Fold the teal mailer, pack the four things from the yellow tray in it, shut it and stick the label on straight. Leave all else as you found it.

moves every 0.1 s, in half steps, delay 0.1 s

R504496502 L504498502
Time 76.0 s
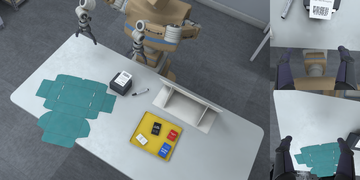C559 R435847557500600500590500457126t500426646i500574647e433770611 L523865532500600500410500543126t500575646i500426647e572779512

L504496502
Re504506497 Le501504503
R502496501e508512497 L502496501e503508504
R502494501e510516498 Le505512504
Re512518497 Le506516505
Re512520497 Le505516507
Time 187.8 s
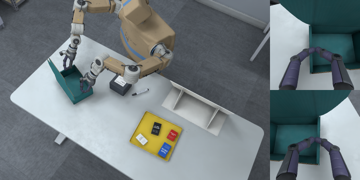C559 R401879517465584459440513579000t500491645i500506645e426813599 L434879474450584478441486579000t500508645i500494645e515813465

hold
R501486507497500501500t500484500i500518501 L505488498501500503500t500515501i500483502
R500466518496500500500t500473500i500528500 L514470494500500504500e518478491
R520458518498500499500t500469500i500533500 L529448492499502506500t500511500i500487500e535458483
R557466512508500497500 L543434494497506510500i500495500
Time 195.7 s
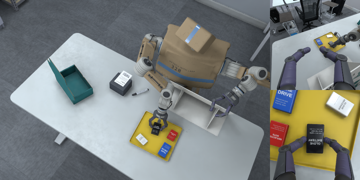C559 R558898418489593464405500530045t500469646i500531646e530810475 L628820409433557453443500582025t500521646i500480646e723802445

R499482502t500514497i500480495
R501474503t500514497
R500468504
R498462504
R497456501
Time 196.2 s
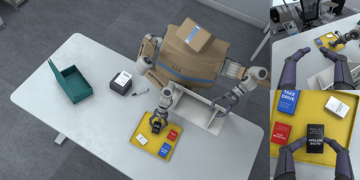C559 R558892419488593464405500530044t500470646i500531646e529806477 L628820409433557453443500582025t500521646i500480646e723802446

R499452502
R499450502
R498450504
R498454504
R499456502
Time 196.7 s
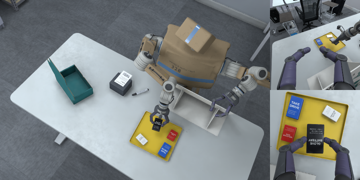C559 R558880418488593464405500530044t500470646i500531646e530799480 L628820409433557453443500582025t500521646i500480646e723802446

R499462502
R500468504
R500480504
hold
hold
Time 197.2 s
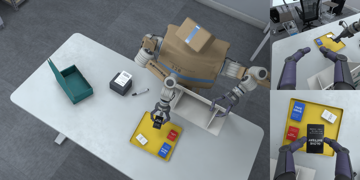C559 R558874419488593465405500530044t500470646i500531646e530796481 L628820409433557453443500582025t500521646i500480646e723802446

hold
B498497495
B491489481
R496496505 B483480465
B480477459
B484480466
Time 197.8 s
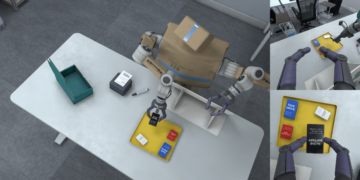C559 R547874429486593465407500537044t500470646i500531646e522796497 L616820415430557458449500586025t500521646i500480646e711802445

B492489482
hold
R504498495500500500500
hold
hold
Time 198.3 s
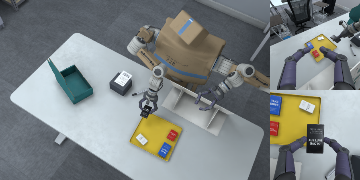C559 R540874436485593466409500541044t500470646i500531646e520796503 L609821419428557461453499588025t500521646i500480646e707802444

hold
hold
hold
R501498503
hold
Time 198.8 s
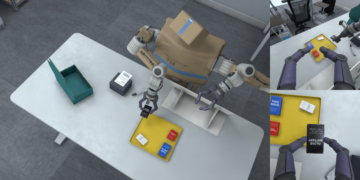C559 R540874437485593466409500541044t500470646i500531646e520796503 L608820420428557461453500588025t500521646i500480646e707802444

R496496505
R469496518500504500500e478492514
R436496536500508500500e454482531
R415498548500510500500e436486540
R408498549500510500500e432494545
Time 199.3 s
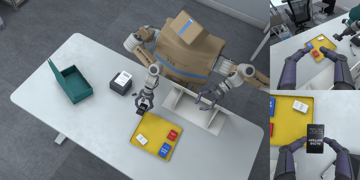C559 R529874443483593466411500545044t500470646i500531646e511793509 L608820420428557461453500588025t500521646i500480646e707802444

R404498552500510500500
R403496553500510500500
R403496553502512501500
R401498552502512501500
R404498552500510500500
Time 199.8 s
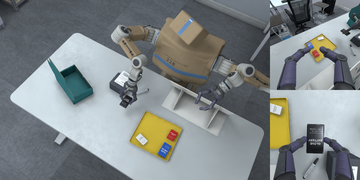C559 R505874455480593468415500553044t500470646i500531646e496793521 L608820420428557461453500588025t500521646i500480646e707802444

R404498552500512500500
R401496552500512500500e457510561
R402496551502512501500e465508559
R404496552501510503500
R403498553499512502500
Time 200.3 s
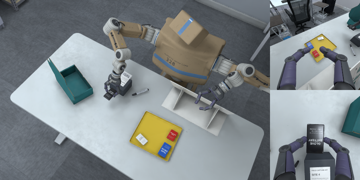C559 R476874470477593471422500562044t500470646i500531646e481797541 L608820420428557461453500588025t500521646i500480646e707802444

R404498552500512500500
R404496552500512500500
R404496552501512503500
R404496552501510503500
R405496550499510502500
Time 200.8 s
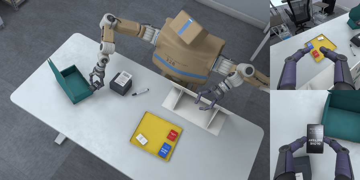C559 R450874483474593473428500570044t500470646i500531646e475803555 L608820420428557461453500588025t500521646i500480646e707802444

R405498550499512502500
R405498550500512500500
R404496552502512501500
R405498550501512503500
R405506550501512503500
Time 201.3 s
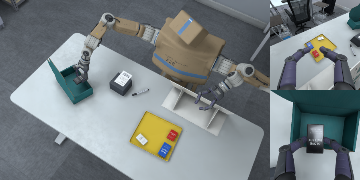C559 R424874497472593476436501577044t500470646i500531646e473807559 L608820420428557461453500588025t500521646i500480646e707802444

R425536540499510502500
R453568524
R476584513e486552498
R494584504
R504572502
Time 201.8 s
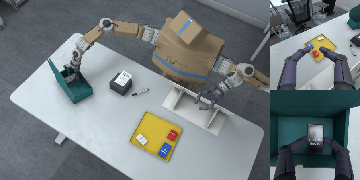C559 R411890503471593478440500580044t500470646i500531646e470815557 L608820420428557461453500588025t500521646i500480646e707802444

R505548498
R505526498
R504506500
hold
hold
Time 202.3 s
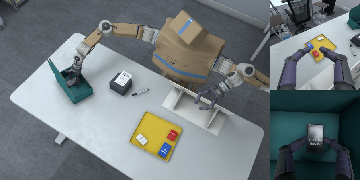C559 R412899503470593477440500580044t500470646i500531646e469820558 L608820420428557461453500588025t500521646i500480646e707802444

Rt500511497i500484496
Rt500504499i500494499
Rt500499500i500501500
Rt500497500i500503500
Rt500495500i500505500
Rt500491500i500509501
Rt500490500i500510501
Rt500490500i500511501
Ri500511501
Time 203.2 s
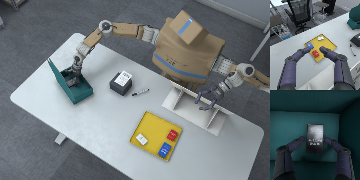C559 R412899503470593477440500580056t500462646i500534645e469820558 L608820420428557461453500588025t500521646i500480646e707802444

Rt500500501i500511502
Rt500503501i500510502
R502502505500502500500i500510502
R500500504i500500501
R500482504t500505499i500490499
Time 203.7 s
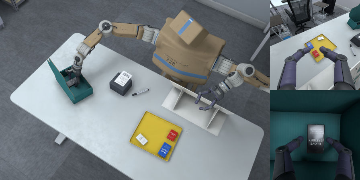C559 R412899503469592477440500580065t500459646i500541647e469820558 L608820420428557461453500588025t500521646i500480646e707802444

R503456504t500510498i500481497
R504424500t500500499i500501500
R504406500t500497501i500507501
R510398494
R521400484
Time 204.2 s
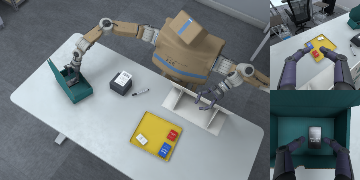C559 R412883503470592477440500580058t500462646i500537647e471812557 L608820420428557461453500588025t500521646i500480646e707802444

R544428464501502498500t500499500
R567462444503504499500
R578488431502504501500
R581498428500504500500
R580502432498504499500
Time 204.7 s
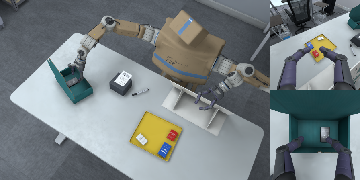C559 R424870491469593478442499581062t500460646i500539647e474806552 L608820420428557461453500588025t500521646i500480646e707802444

R580504432500504500500
R580504430501504498500e524486436
R582502426499504497500e533478432
R581502428498504499500e537482431
R578502431500504500500
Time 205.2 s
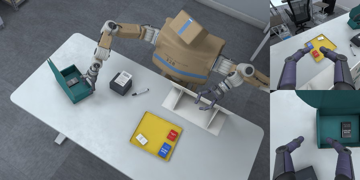C559 R447872470468593480446500584062t500460646i500539647e481801534 L608820420428557461453500588025t500521646i500480646e707802444

R578502431500504500500
R580502430498504499500e555490427
R580502432498504499500
R577500433
R570504438500504500500
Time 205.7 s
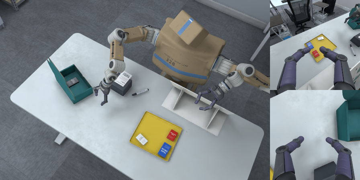C559 R466873452468593481449500586062t500460646i500539647e492800519 L608820420428557461453500588025t500521646i500480646e707802444

R561502447
R536500471
R512498493498500499500
hold
R498498504
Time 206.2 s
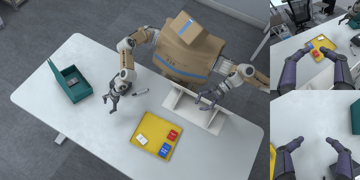C559 R479874441467593482451499587062t500460646i500539647e504802507 L608820420428557461453500588025t500521646i500480646e707802444

hold
hold
B500503507
B501509520
B502515535
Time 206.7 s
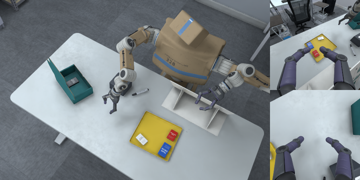C559 R480874439468593481449500586062t500460646i500539647e506802503 L610820420428557460451500587025t500521646i500480646e711802446

B502521548
B502526560
B503530567
B503531571
B502532572
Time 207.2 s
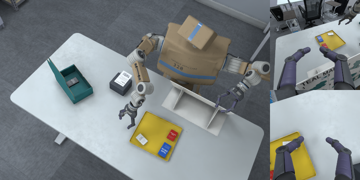C559 R515874408472593475433500574062t500460646i500539647e529802475 L646820416438557446434500575025t500521646i500480646e741802464

B502530569
B502527562
B502523553
B502518541
B502512527
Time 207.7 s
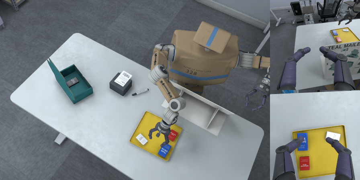C559 R560874383479593469418500557062t500460646i500539647e556802453 L686820421452557434419500559025t500521646i500480646e765802487

B501505511
hold
hold
hold
hold
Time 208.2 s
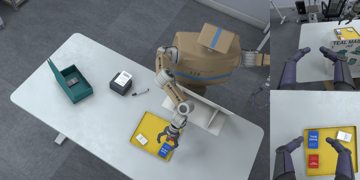C559 R566874380480593469416500554062t500460646i500539647e558802451 L691820422454557432417500556025t500521646i500480646e767802490

hold
hold
hold
R498524504
R501550503
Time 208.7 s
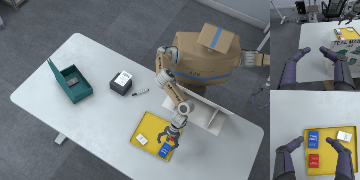C559 R567876380480593469416500554062t500460646i500539647e558803450 L691820422454557432417500556025t500521646i500480646e767802490

R501564503
R501566503
R500566504498498499500
R500562504t500505500i500495500
R501552503
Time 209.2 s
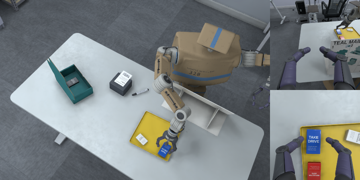C559 R567894380480593468415500553061t500461646i500539647e556813447 L691820422454557432417500556025t500521646i500480646e767802490

R499538502t500505500i500495500
R498518504t500505500i500495500
R498504504t500500499i500495500
Rt500499500i500495500
hold
Ri500495500
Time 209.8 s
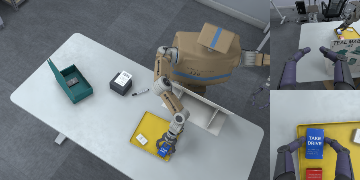C559 R567899380479593468416500554052t500465646i500534646e556815447 L691820422454557432417500556025t500521646i500480646e767802490

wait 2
Rt500505499i500493499
R501498503t500510498i500486497
R499492502t500515497i500480495
R499482502
R498474504t500514497i500480495
R498468504
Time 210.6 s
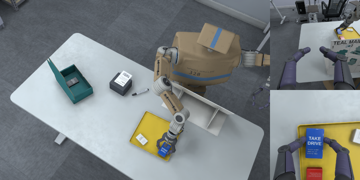C559 R568896380480593468415500553046t500468646i500531646e555814447 L691820422454557432417500556025t500521646i500480646e767802490

R498462504
R499458502
R498454504
R498452504
R498450504
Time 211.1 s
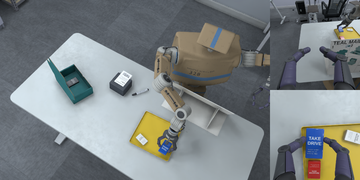C559 R567886380480593468415501553046t500468646i500531646e556809448 L691820422454557432417500556025t500521646i500480646e767802490

R499452502
R498458504
R498460504
R498468504
R498480504
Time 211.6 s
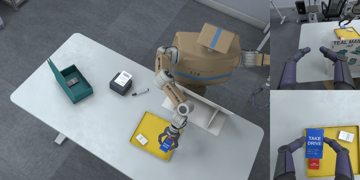C559 R567875380480593468415501553046t500468646i500531646e558803451 L691820422454557432417500556025t500521646i500480646e767802490

hold
hold
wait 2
B500499497
B499494486
B497487470
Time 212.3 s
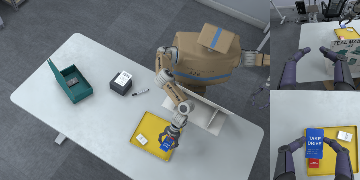C559 R566874381480593468416500554046t500468646i500531646e555802452 L690820421453557432418500557025t500521646i500480646e766802488

B496481456
R494498504 B495476444
B494472435
B493470430
B493468426
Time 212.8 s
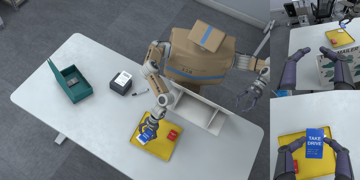C559 R532874397475593472426500567046t500468646i500531646e535802468 L662820417443557441428500569025t500521646i500480646e748802470

B494470429
B494473437
B495477446
B496482458
B498488472
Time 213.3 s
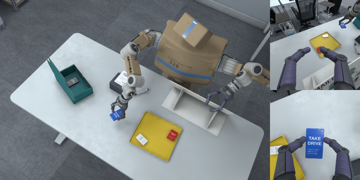C559 R487874433469593479446501584046t500468646i500531646e507802503 L616820419430557458449500586025t500521646i500480646e712802447

hold
hold
hold
hold
hold
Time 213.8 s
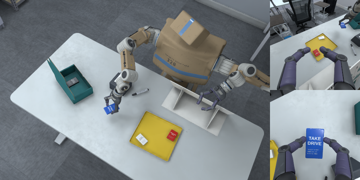C559 R482874438468593480449500586046t500468646i500531646e505802506 L611820419428557460451500587025t500521646i500480646e709802446

hold
hold
hold
R474498525
R448498548500498500500
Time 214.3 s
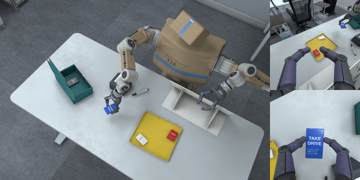C559 R480874440468593481449500586046t500468646i500531646e503802507 L611820419428557460451500587025t500521646i500480646e710802446

R429498564500496500500
R421496571500496500500
R421496573500496500500
R421498573
R419498572500496500500
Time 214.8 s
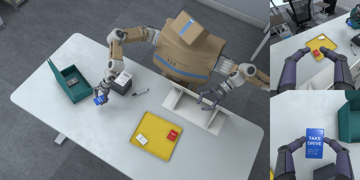C559 R460874458468593479446501584046t500468646i500531646e486801525 L611820420428557460451500587025t500521646i500480646e710802446

R419498572
R419498572502496501500
R419496572
R419496572500498500500
R421496571500496500500
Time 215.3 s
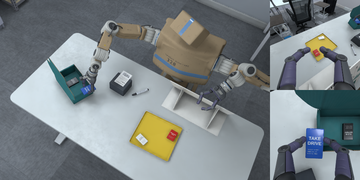C559 R437874477470593478443501582046t500468646i500531646e477804542 L611820420428557460451500587025t500521646i500480646e710802446

R421498571
R419498572502496501500
R421498571
R421502571499496502500
R433528561
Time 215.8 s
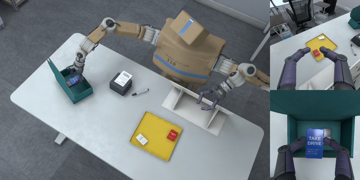C559 R416875495471593477440501580046t500468646i500531646e474807550 L611820420428557460451500587025t500521646i500480646e710802446

R449558546501498503500e485548504
R474574525
R493578510
R502562501
R504546500
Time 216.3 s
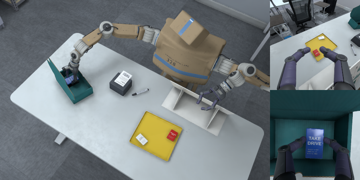C559 R408893502470593478439500579046t500468646i500531646e471819552 L611820420428557460451500587025t500521646i500480646e710802446

R504524502
hold
R504504502
hold
Rt500510498i500485497
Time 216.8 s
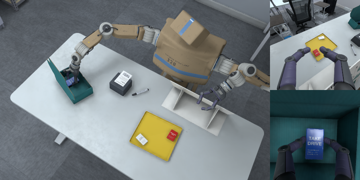C559 R409896501470592477439500579046t500468646i500531646e470820553 L611820420428557460451500587025t500521646i500480646e709802446

Rt500503499i500495499
Rt500499500i500501500
Rt500497500i500503500
Rt500495500i500504500
Rt500492500i500508500
Rt500494500
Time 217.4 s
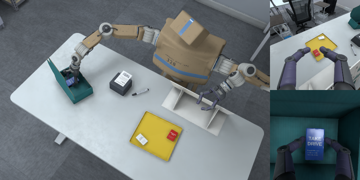C559 R409897502470593477439500579052t500465646i500534646e470820553 L611820420428557460451500587025t500521646i500480646e709802446

Ri500504501
hold
hold
R502492501t500501500
R504472502t500505500i500494499
R504450502t500503501i500497500
